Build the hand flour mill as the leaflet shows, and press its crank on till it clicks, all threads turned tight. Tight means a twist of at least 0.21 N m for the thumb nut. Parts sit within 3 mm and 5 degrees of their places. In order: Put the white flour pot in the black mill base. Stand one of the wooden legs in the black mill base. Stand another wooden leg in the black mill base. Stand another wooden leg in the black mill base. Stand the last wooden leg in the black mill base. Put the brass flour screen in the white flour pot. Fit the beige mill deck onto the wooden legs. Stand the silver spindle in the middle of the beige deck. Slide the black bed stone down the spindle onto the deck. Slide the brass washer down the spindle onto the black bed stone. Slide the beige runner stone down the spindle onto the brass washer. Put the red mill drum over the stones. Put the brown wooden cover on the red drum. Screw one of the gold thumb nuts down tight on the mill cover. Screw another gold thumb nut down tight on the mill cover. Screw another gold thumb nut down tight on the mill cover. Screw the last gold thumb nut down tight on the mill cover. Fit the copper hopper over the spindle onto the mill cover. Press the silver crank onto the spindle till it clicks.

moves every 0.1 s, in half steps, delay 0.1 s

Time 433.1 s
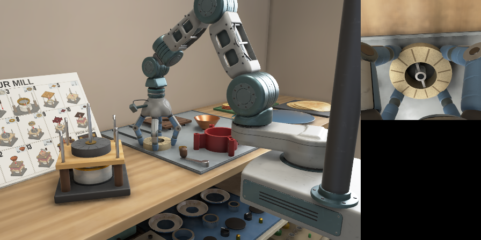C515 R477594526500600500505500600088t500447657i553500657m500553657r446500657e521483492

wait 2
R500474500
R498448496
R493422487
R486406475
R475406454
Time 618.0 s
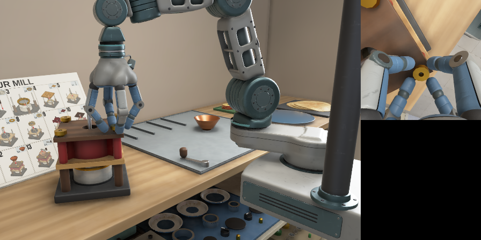C515 R457554442500600500555500417035t500473657i527500657m500527658r473500658e525480464

R500498500500396500500t500504500i496500500m500495500r505500500
R502498500500480500500t500504500i496500500m500495500r505500500
R500500502500568500500t500504500i496500500m500497500r505500500
R500500500500612502500t500504500i496500500m500500499r503500500
R500500500500622500500t500501499i498500499m500495498r504500498
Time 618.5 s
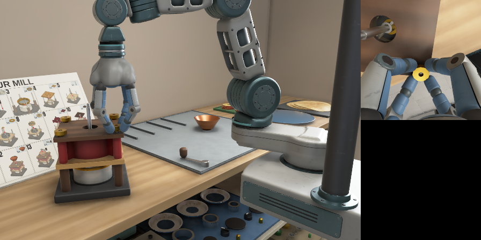C515 R457554442500600500584500446024t500479657i522500657m500521658r479500658e525480465

R500502500500622500500t500505497i491500495m500488494r510500494
R500502500500622500500t500509495i484500492m500481491r517500491
R500500500500622500500t500511495i482500491m500480491r518500491
R500498500500622500500m500481491
R500498500500622500500
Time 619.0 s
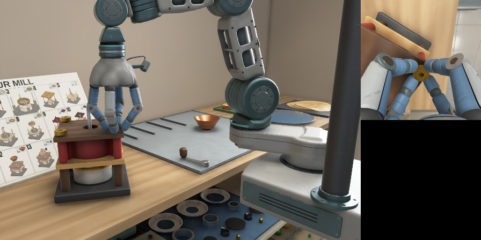C515 R457555442500600500488500401021t500480657i520500657m500520657r481500657e526479463

R500498500500622500500
R500500500500620500500
R500500500500620500500
R500498500500622500500
R500498500500622500500
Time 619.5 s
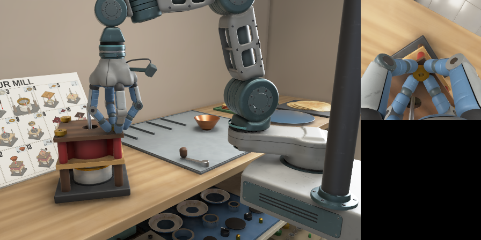C515 R457555442500600500405500468021t500480657i520500657m500519657r481500657e526478460

R500500500500622500500
R500500500500620500500
R498498500500620500500
R498498500500622500500
R498500500500622500500
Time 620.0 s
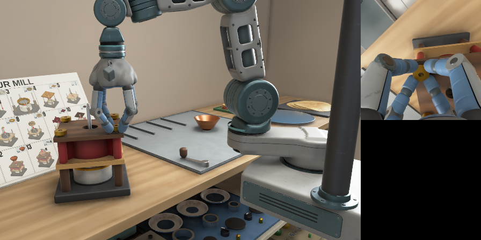C515 R457555442500600500430500572021t500480657i520500657m500519657r481500657e527478455

R498500500500622502500
R498498500500622502500
R498500500500622500500
R498500500500620500500
R498498500500620500500t500508496i488500494m500486493r514500493
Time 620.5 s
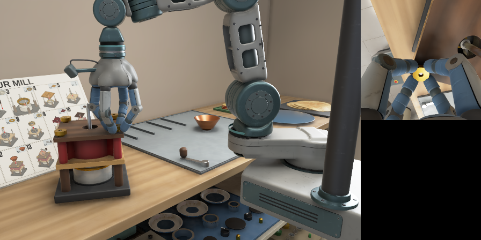C515 R457555442500600500535500594021t500480657i520500657m500520657r481500657e528478450

R498500500500622500500t500503499i496500498m500495498r505500498
R498500500502614500500t500499500i501500500m500501500r499500500
R500500502502572500500t500496500i503500500m500503500r497500500
R500500502t500495500i504500500m500504500r496500500
R500500502500504500500
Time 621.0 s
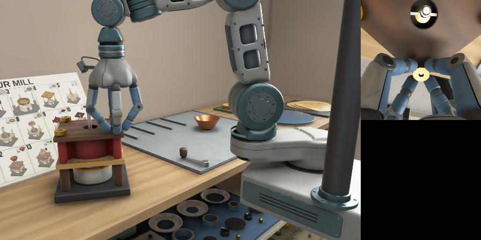C515 R457555442500600500597500524025t500478657i522500657m500522658r479500658e528478445

R500500500t500499500i501500500r498500500
Rt500499500i501500500m500502500r497500500
R500500500500490500500
R500500500500450500500i501500501
R500500500500406500500t500499501
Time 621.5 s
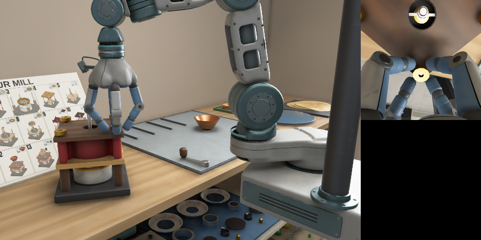C515 R457555442500600500596500529032t500475657i525500657m500526658r474500658e528478445

R502500500500382500500
R502500500498378500500i501500500
R500498500498378500500e498500530
R500498502500380500500
R500500502500380500500
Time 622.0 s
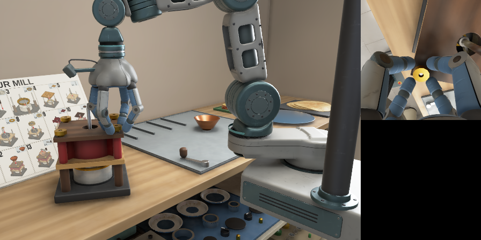C515 R457555442500600500520500598034t500474658i526500658m500526658r474500658e528478451

R500500498498378500500
R500500500498378500500
R500500502500380500500
R500500500500380500500
R500500500500378500500
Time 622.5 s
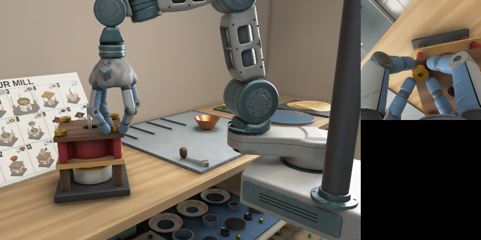C515 R457555442500600500421500561034t500474658i527500658m500526658r474500658e527478456

R500500502500378500500
R500500502500380500500
R500500500500380500500
R500500500500380500500
R500498500500378500500
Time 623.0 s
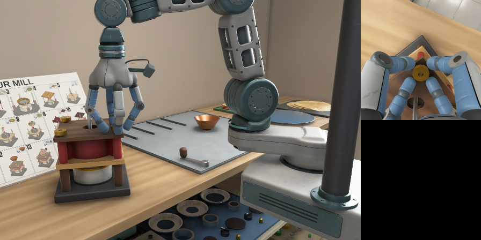C515 R457555442500600500411500455034t500474658i527500658m500526658r474500658e526478460

R500500500500378500500
R500500500500380500500
R500500500500380500500
R500500500500378500500
R502500500500378500500
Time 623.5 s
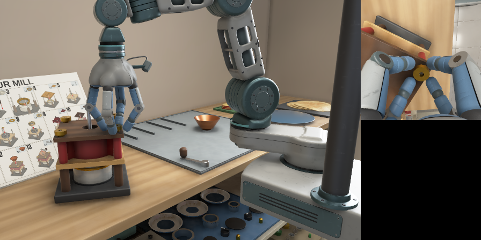C515 R457555442500600500502500400034t500474658i527500658m500526658r474500658e525479463

R500498500500380500500
R500500500500380500500t500506500i495500500m500494500r505500500
R500500500500378500500
R502500500500394500500t500506500i495500500m500494500r505500500
R502500500500478500500t500506500i494500500m500499500r505500500
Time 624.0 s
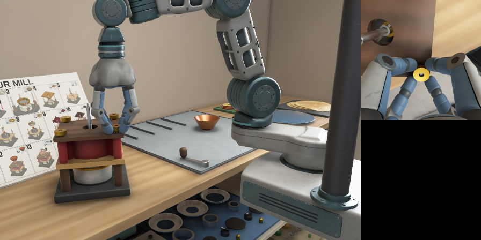C515 R457555442500600500591500458025t500479658i523500658m500522658r477500658e525480465

R500500500500568502500t500501499i495500500m500500499r503500500
R500500500500614500500t500503499i498500499m500497499r502500499
R500500500500622500500t500506497i492500496m500488495r508500496
R500500500500622500500t500511495i485500492m500482492r515500492
R500500500500622500500t500513493i481500489m500479489r519500490
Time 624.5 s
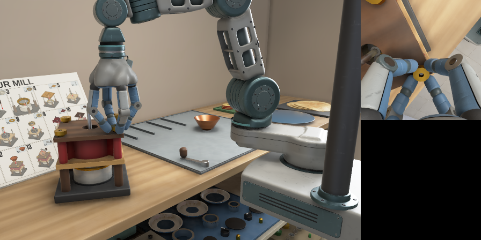C515 R457555442500600500543500410022t500480658i521500658m500521658r480500657e525480465

R500500500500622500500i481500490r518500491
R500498500500622500500t500512494m500480490
R500498500500622500500
R498498500500622500500
R498498500500620500500
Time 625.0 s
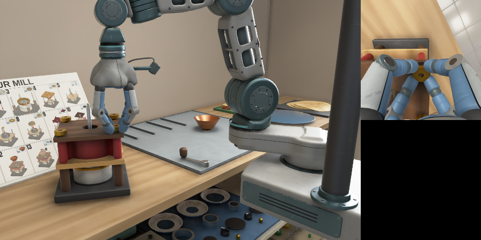C515 R457555442500600500436500423020t500481657i520500657m500520658r481500657e526479462

R498498500500620500500
R498498500500622500500
R498498500500622500500
R498498500500622500500
R498498500500622500500
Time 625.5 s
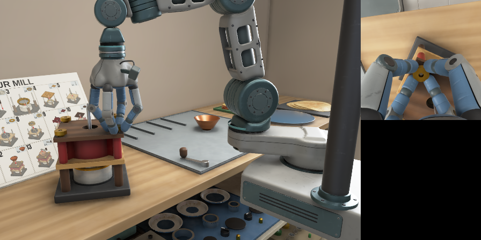C515 R457555442500600500403500524020t500481657i520500657m500520658r480500657e527478459

R498498500500622500500
R498498500500622500500
R498498500500620500500
R498498500502620500500
R498498502502622500500
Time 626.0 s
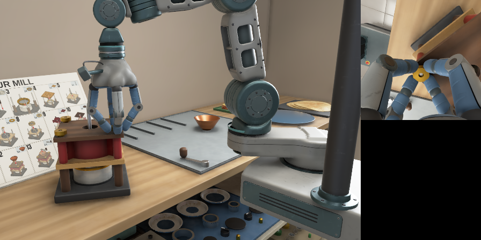C515 R457555442501600500479500598020t500481657i520500657m500520658r480500657e527478454

R500500502500622502500
R500500502500622502500
R500498502500622500500t500509496i486500493m500485493r513500493
R500498500500622500500t500503499i495500498m500495498r505500498
R500498500500604500500t500499500i501500500m500501500r499500500
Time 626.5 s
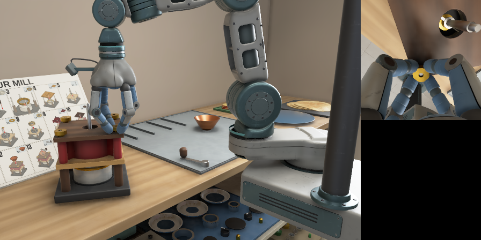C515 R457555442500600500580500561021t500481657i520500657m500520658r480500657e528477448

R500498500500520500500t500497500i503500500m500503500r497500500
R500500500502432500500t500495500i505500500m500505500r495500500
R500500502502388500500t500494500i505500500m500505500r494500500
R500500500500378500500m500504499
R500500500498378500500t500498500i502500500m500502499r498500500
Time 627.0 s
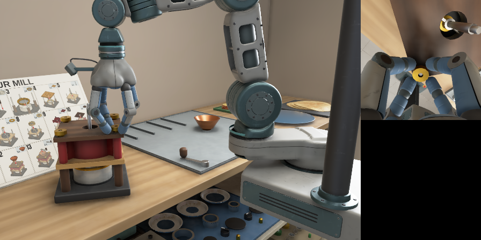C515 R457555442500600500561500579033t500475658i525500658m500526658r474500657e528477448

R502500500500378500500
R502500502500378500500m500499500
R500500500500378500500
R500500500500380500500
R500500500500380500500
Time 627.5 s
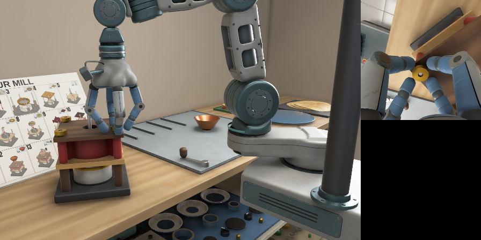C515 R457555442500600500455500589034t500473658i527500658m500526657r473500658e528478454

R500500500500378498500
R500500502500378498500
R500500500500380500500
R500500500498380500500
R500500500500378500500
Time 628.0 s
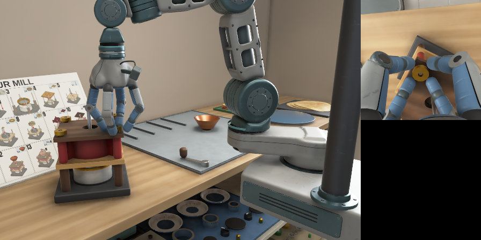C515 R457555442500600500401500487034t500473658i527500658m500526657r473500658e526478459

R500500500500378500500
R502498500500380500500
R500498500500380500500
R500500500500380500500
R500500500500378500500
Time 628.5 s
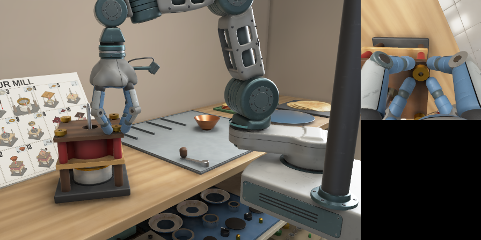C515 R457555442500600500459500409034t500473658i527500658m500526657r473500658e526479462

R500500500500378500500
R500500502500380500500
R500500500500380500500
R500500500500378500500t500505500i495500500m500495500r505500500
R502500500500378500500
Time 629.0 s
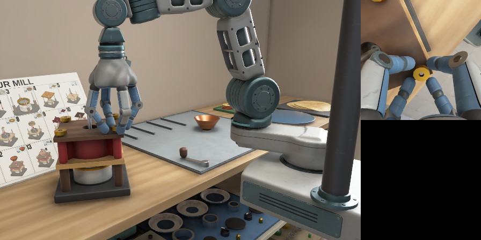C515 R457555442500600500564500423034t500474658i527500658m500526657r473500658e525480465

R500500500500388500500t500505500i495500500m500495500r505500500
R500500500500430500500t500505500i495500500m500495500r505500500
R500500500500474500500t500505500i494500500m500498500r505500500
Rt500501499i498500499m500498499r502500499
R500500500t500505497i491500496m500491496r508500496
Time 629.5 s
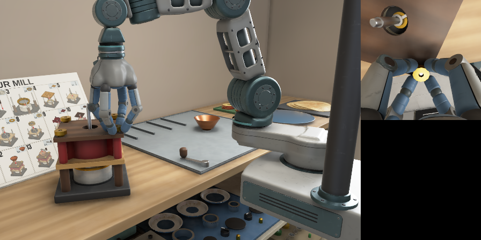C515 R457555442500600500598500479024t500480659i521500659m500522658r479500658e524481466

R500500500500508500500t500510495i485500492m500484492r515500492
R500500500500550502500t500512494i481500490m500480490r518500490
R500500500500596502500m500481490
R500498500500616500500r517500491
R500498500500620500500
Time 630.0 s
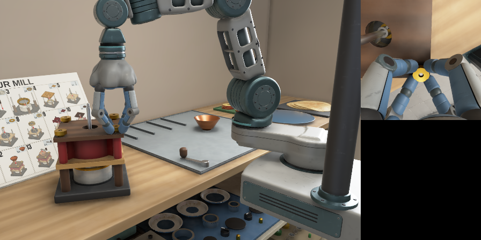C515 R457555442500600500577500437021t500481657i520500657m500520657r480500657e525480465

R500498500500622500500m500482491
R500498500500622500500
R500498500500622500500
R500498500500622500500
R500498500500622500500
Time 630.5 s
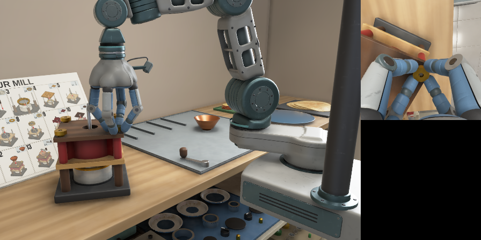C515 R457555442500600500476500403021t500481657i520500657m500520657r480500657e525479463

R500498500500622500500
R498498500500620500500
R498498500500620500500
R498498500500622500500
R500498500500622500500
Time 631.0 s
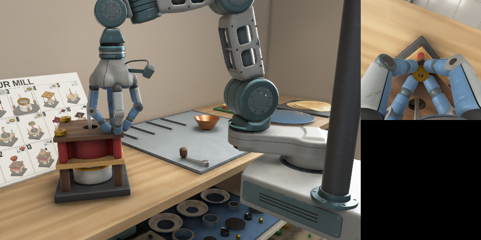C515 R457555442500600500402500479021t500480657i520500657m500520657r480500657e526478460

R498498500500622500500
R498498500500622500500
R498498500500620500500
R498498500502620500500
R500498500502622500500
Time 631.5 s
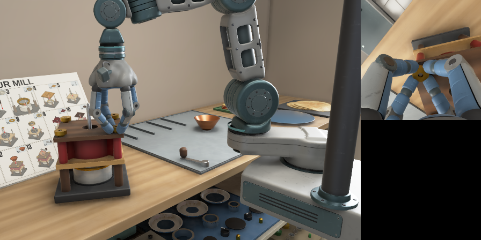C515 R457555442500600500439500579018t500481656i518500657m500518657r481500656e527478456

R500498500500622500500
R500498500500622500500e503500488
R500500500500622500500
R500500500500620500500
R500500500500620500500t500508496i487500493m500487493r513500494
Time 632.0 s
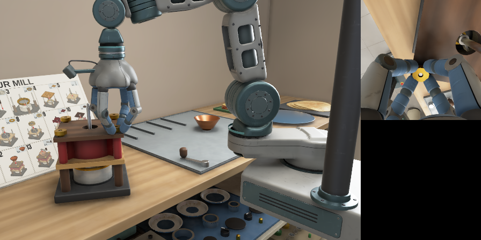C515 R457555442500600500545500589020t500480657i519500657m500520657r480500657e528478451

R500500500502622500500t500503499i496500498m500495498r504500498
R500500500502606500500t500499500i501500500m500501500r499500500
R500500500500522500500t500497500i503500500m500503500r497500500
R500500500500432500500t500495500i504500500m500504500r495500500
R500500500500386500500r496500500
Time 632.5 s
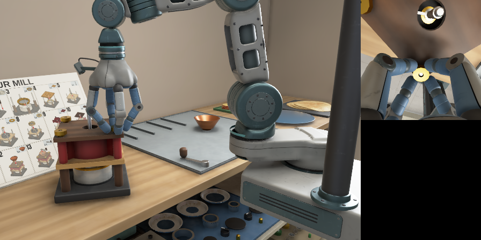C515 R457555442500600500589500545026t500478657i522500657m500523658r478500657e528478447

R500500500500378500500t500498500
R500500502500378500500i502500500m500502500
R500500502500378500500
R500500500498378500500t500499500
R500500500498380500500i501500500
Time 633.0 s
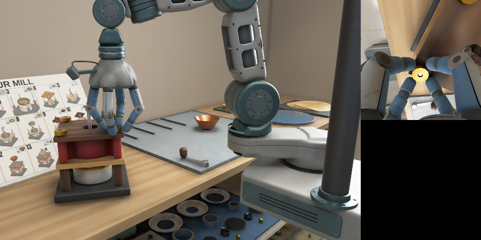C515 R457555442500600500498500600032t500475657i525500657m500526658r474500657e528478452

R500500500500380500500
R500500500500378500500r499500500
R500500500500378500500
R500500502500380500500
R502500500500380500500
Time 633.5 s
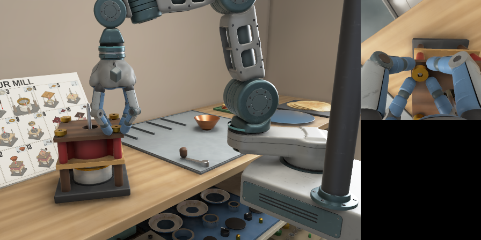C515 R457555442500600500409500541033t500474657i526500657m500526657r474500657e527478457

R502500500500378500500
R500500500500378500500
R500500500500380498500
R500500500500380498500
R500500500500378500500
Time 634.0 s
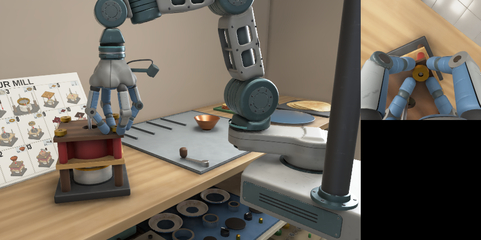C515 R457555442500600500423500436033t500474657i526500657m500526657r473500657e526479461

R500500500500378500500
R500500500500380500500m500501500
R500500500500380500500
R500500500500378500500
R500498500500378500500
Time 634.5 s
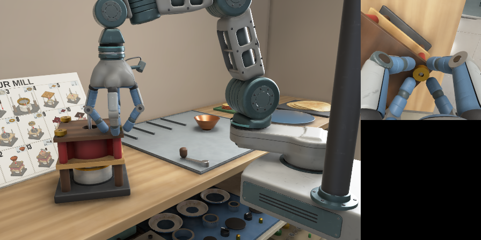C515 R457555442500600500525500403034t500474657i526500657m500526657r474500657e525480464

R500500500500380500500t500504500i495500500m500495500r504500500
R502500500500380500500
R502500502498394500500t500504500i495500500r504500500
R500500500500474500500t500504500i495500500m500495500r504500500
R500500500500562500500t500504500i495500500m500495500r504500500
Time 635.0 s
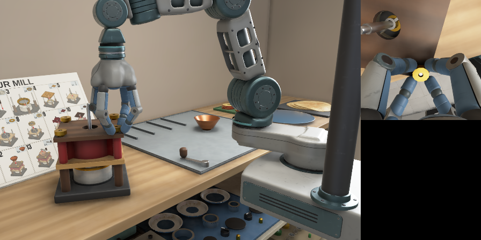C515 R457555442500600500595500468025t500478657i522500657m500522657r477500657e525481466

R500500498500606500500t500504500i495500500m500501500r504500500
R500500500500614500500t500499500i500500499m500502500r505500500
R500500500500612500500t500501499i497500498m500496498r502500499
R500500500500612500500t500506497i490500495m500488495r508500496
R500500500500614500500t500511495i482500492m500481492r515500492
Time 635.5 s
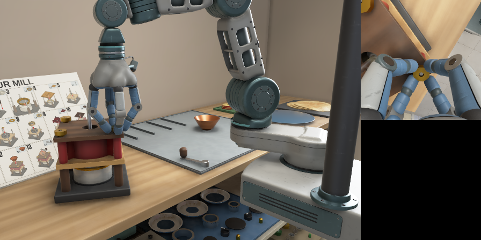C515 R457555442500600500529500404021t500481657i520500657m500520657r481500657e525480464

R500500500500614500500t500511495i481500491m500481491r517500491
R500500500500614500500
R500500500500612500500
R500500500500612500500m500485492r514500492
R500500502500614500500
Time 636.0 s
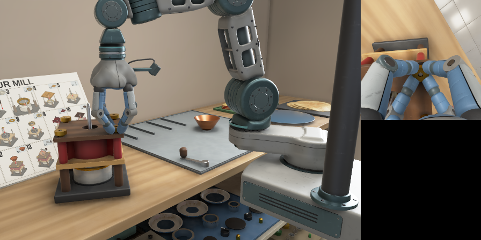C515 R457555442500600500424500434014t500483656i516500657m500516656r483500656e526479461

R500500500500614500500
R500500500500612500500t500510495i483500491m500484491r515500492
R500500500500612500500
R500500500500614500500
R500500500500614500500
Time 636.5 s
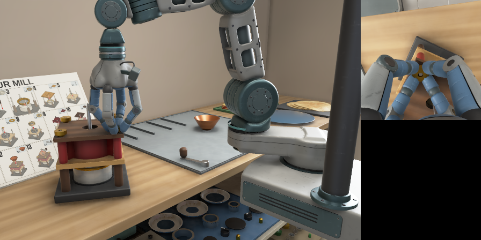C515 R457556442500600500403500523014t500483656i516500657m500516656r483500656e527478459

R500500500500612500500
R500500500500612500500
R500500500500614500500
R500500500500614500500
R500500500500606500500
